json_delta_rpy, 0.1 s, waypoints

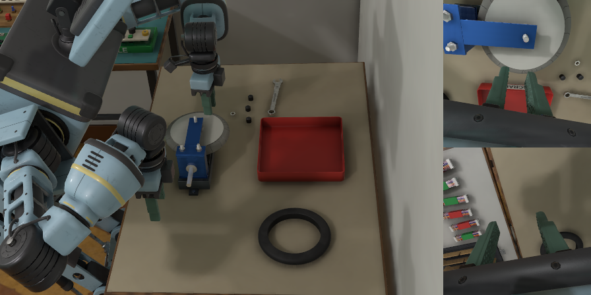R 357 -340 236, -1 0 -100, 0 100 0, 52. L 418 69 169, 0 0 -100, 15 99 0, 24. Base. Camera 678 -1379 1322, -12 74 -66, 99 9 -9

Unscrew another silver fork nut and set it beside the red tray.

{"right": {"position": {"x": 0.2, "y": 0.3, "z": 0.0}, "rotation": {"roll": 0.1, "pitch": -0.4, "yaw": 0.0}}, "left": {"position": {"x": -14.0, "y": -72.6, "z": -2.7}, "rotation": {"roll": 0.1, "pitch": 0.1, "yaw": -33.3}}, "base": {"forward": -0.3, "left": 0.3, "turn_left": 0.0}}
